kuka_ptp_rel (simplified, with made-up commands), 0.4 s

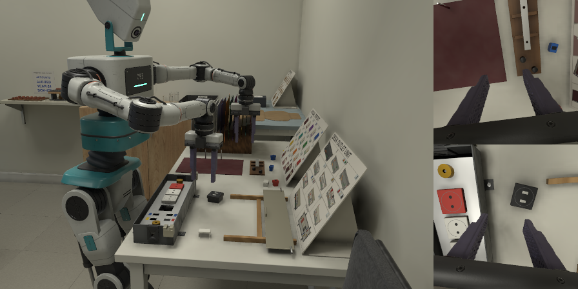R joints 79 22 -90 101 -101 88 -10, 413 -51 102, -1 0 -100, 100 -3 -1, 63. L joints 89 62 -94 95 89 -85 -46, 475 355 149, 0 0 -100, 98 18 0, 60. Torso joints 391. Base. Camera 822 -1288 579, -27 93 -26, 96 28 1

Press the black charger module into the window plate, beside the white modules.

R: PTP_REL {A1 -3.30, A2 -8.09, A3 -1.82, A4 -13.54, A5 -2.90, A6 -3.79, A7 -0.67}
L: PTP_REL {A1 0.02, A2 0.00, A3 0.00, A4 0.05, A5 -0.01, A6 -0.02, A7 0.06}
